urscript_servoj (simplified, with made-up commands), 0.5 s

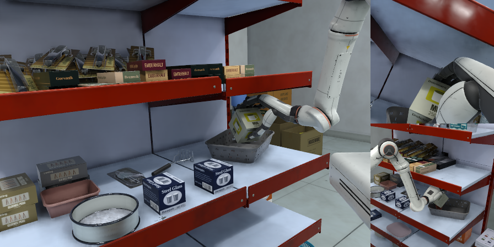R joints -13 46 114 -12 -89 52, 666 344 166, 40 70 -59, 54 34 77, 101, tips 21 4 177, 30 134 181, 6 119 178, -17 123 172, -40 129 154. Torso joints 504. Camera -472 402 390, 97 16 -19, 15 -99 -5
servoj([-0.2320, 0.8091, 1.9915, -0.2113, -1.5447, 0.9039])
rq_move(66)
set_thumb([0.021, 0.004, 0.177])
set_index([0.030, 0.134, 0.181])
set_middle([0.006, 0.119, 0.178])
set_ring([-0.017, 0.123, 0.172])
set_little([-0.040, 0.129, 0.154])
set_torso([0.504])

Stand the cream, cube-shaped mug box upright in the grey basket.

servoj([-0.2699, 0.8721, 1.7588, -0.2394, -1.1434, 0.8801])
rq_move(94)
set_thumb([0.019, 0.020, 0.178])
set_middle([0.006, 0.108, 0.177])
set_little([-0.039, 0.128, 0.155])
